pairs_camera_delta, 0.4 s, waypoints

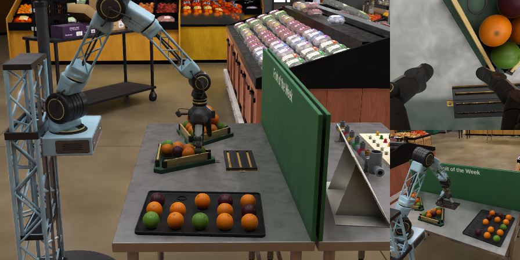R 21 63 2367, 1 96 29, 11 -29 95, 67, tips 0 -46 176, 30 122 159, 0 44 178, -30 123 158. Base. Camera 845, -1 -96 -28

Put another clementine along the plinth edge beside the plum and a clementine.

position x=+4 y=+47 z=-143 rotation rx=+0.2 ry=+19.4 rz=+6.0 grip=+1 thumb thumb_x=+0 thumb_y=-1 thumb_z=+0 index index_x=+0 index_y=+1 index_z=-1 middle middle_x=+0 middle_y=+0 middle_z=+0 ring ring_x=+0 ring_y=+2 ring_z=-1 | base forward=+0 left=+0 turn_left=+0.0
